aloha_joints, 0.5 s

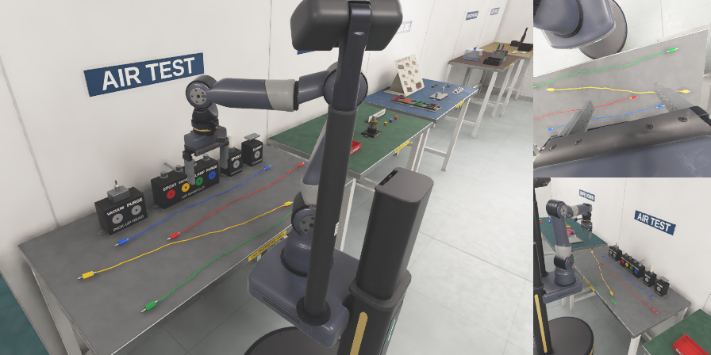R joints -31 -1 93 0 88 31, 316 152 332, 0 0 -100, 0 100 0, 110. Torso joints 526. Base. Camera -325 702 800, 54 -68 -50, -77 -63 3
[-0.539, -0.020, 1.620, 0.000, 1.542, 0.539, 1.00, 0.526, 0.000, 0.000, 0.000]

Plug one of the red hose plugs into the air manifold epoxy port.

[-0.540, -0.020, 1.620, -0.001, 1.542, 0.540, 1.00, 0.526, 0.017, -0.034, -0.033]
